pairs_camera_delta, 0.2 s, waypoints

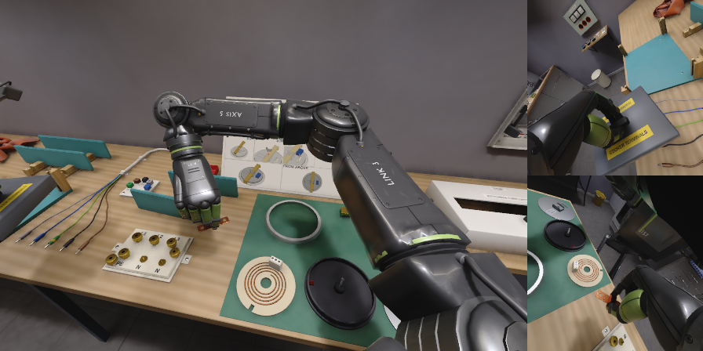R -106 93 444, 0 81 58, 41 53 -74, 2, tips 15 35 124, 16 58 125, 7 45 63, -10 42 56, -22 42 51. L -543 38 416, 0 81 58, 99 -9 13, 9, tips 16 -35 124, 24 -59 125, 7 -59 125, -10 -43 56, -22 -41 51. Base. Head -32 36. Camera 1322, 0 -81 -59

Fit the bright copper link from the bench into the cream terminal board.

R: position x=-2 y=+1 z=-1 rotation rx=+0.1 ry=+0.1 rz=-0.2 grip=-2 thumb thumb_x=+1 thumb_y=+14 thumb_z=-5 index index_x=+3 index_y=-13 index_z=-5 middle middle_x=+0 middle_y=-1 middle_z=+1 ring ring_x=+0 ring_y=+0 ring_z=+0 little little_x=+0 little_y=+0 little_z=+0 | L: position x=-2 y=+1 z=-1 rotation rx=+0.1 ry=+0.1 rz=-0.1 grip=-9 thumb thumb_x=+1 thumb_y=-18 thumb_z=-7 index index_x=-2 index_y=+8 index_z=-3 middle middle_x=-1 middle_y=+10 middle_z=-5 ring ring_x=+0 ring_y=+0 ring_z=+0 little little_x=+0 little_y=+0 little_z=+0 | base forward=+10 left=+38 turn_left=-3.4 | head pan=+0.1 tilt=+0.0
